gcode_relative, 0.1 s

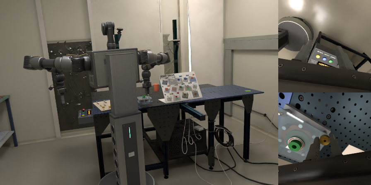R 439 -483 75, 0 0 -100, 53 -84 0, 25. L 406 363 148, -1 -1 -100, 100 0 -1, 60. Base. Camera -1589 568 574, 89 -42 -20, -44 -90 -7

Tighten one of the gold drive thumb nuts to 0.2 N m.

T1 G91 G1 X-0.9 Y-0.3 Z-0.1 A0.0 B0.0 C0.0 S39.5
